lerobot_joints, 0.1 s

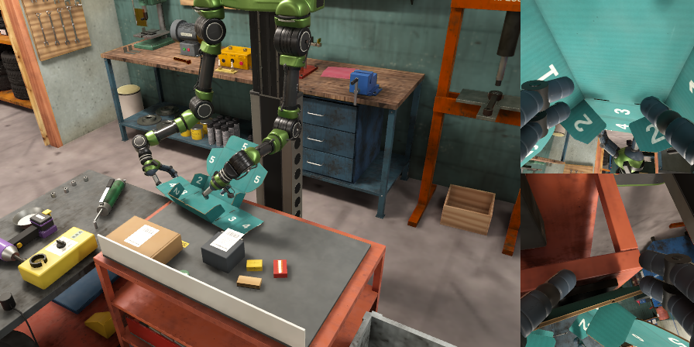R joints 30 7 68 52 -83 146, 434 -253 843, -31 68 -66, -95 -26 18, 51, tips 0 -34 146, 12 34 146, -12 34 146. L joints 1 2 94 42 -67 169, 497 80 927, -21 -55 -81, 95 -30 -4, 55, tips 0 36 145, 12 -35 146, -12 -38 146. Torso joints 748. Base. Camera 1650 1180 1968, -69 -51 -52, -57 82 -4
{"right_j1.pos": 29.8, "right_j2.pos": 7.5, "right_j3.pos": 68.5, "right_j4.pos": 52.4, "right_j5.pos": -82.5, "right_j6.pos": 146.2, "right_grip.pos": 40, "right_thumb_x.pos": 0.0, "right_thumb_y.pos": -34.4, "right_thumb_z.pos": 145.6, "right_index_x.pos": 11.5, "right_index_y.pos": 33.6, "right_index_z.pos": 146.5, "right_middle_x.pos": -11.5, "right_middle_y.pos": 33.8, "right_middle_z.pos": 146.4, "left_j1.pos": 0.6, "left_j2.pos": 1.8, "left_j3.pos": 93.6, "left_j4.pos": 41.9, "left_j5.pos": -67.2, "left_j6.pos": 169.3, "left_grip.pos": 44, "left_thumb_x.pos": 0.0, "left_thumb_y.pos": 36.0, "left_thumb_z.pos": 145.0, "left_index_x.pos": 11.5, "left_index_y.pos": -34.6, "left_index_z.pos": 146.1, "left_middle_x.pos": -11.5, "left_middle_y.pos": -37.8, "left_middle_z.pos": 146.2, "t1.pos": 747.9, "forward.pos": 0.0, "left.pos": 0.0, "turn_left.pos": 0.0}

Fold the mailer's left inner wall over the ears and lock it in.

{"right_j1.pos": 29.8, "right_j2.pos": 7.5, "right_j3.pos": 68.4, "right_j4.pos": 52.5, "right_j5.pos": -82.5, "right_j6.pos": 146.2, "right_grip.pos": 40, "right_thumb_x.pos": 0.0, "right_thumb_y.pos": -34.9, "right_thumb_z.pos": 145.4, "right_index_x.pos": 11.5, "right_index_y.pos": 33.2, "right_index_z.pos": 146.7, "right_middle_x.pos": -11.5, "right_middle_y.pos": 33.8, "right_middle_z.pos": 146.3, "left_j1.pos": -4.3, "left_j2.pos": 2.8, "left_j3.pos": 87.9, "left_j4.pos": 35.5, "left_j5.pos": -61.8, "left_j6.pos": 169.5, "left_grip.pos": 46, "left_thumb_x.pos": 0.0, "left_thumb_y.pos": 37.8, "left_thumb_z.pos": 145.6, "left_index_x.pos": 11.5, "left_index_y.pos": -37.3, "left_index_z.pos": 145.8, "left_middle_x.pos": -11.5, "left_middle_y.pos": -36.7, "left_middle_z.pos": 146.7, "t1.pos": 747.9, "forward.pos": 0.0, "left.pos": 0.2, "turn_left.pos": 0.0}
